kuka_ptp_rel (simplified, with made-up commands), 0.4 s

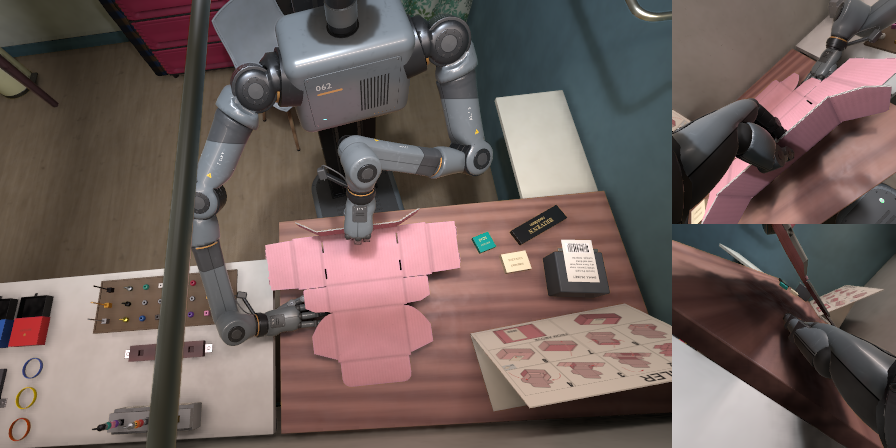R joints 39 52 -72 43 -29 72 60, 532 -281 761, -5 31 -95, 9 95 31, 27, tips 58 103 74, 33 140 100, 6 153 101, -22 144 97. L joints 38 18 -60 130 21 -110 69, 384 -73 976, -16 0 -99, -96 25 16, 0, tips 18 -38 123, 24 -53 124, 6 -51 124, -13 -49 120. Torso joints 673. Base. Camera 692 -101 1858, -35 -2 -94, 22 97 -10

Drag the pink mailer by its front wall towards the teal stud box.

R: PTP_REL {A1 -0.20, A2 -4.67, A3 1.07, A4 3.97, A5 0.14, A6 -6.22, A7 2.42}
R: GRIP(25.9)
R: SET_index({index_x 0.1, index_y -3.1, index_z 3.0})
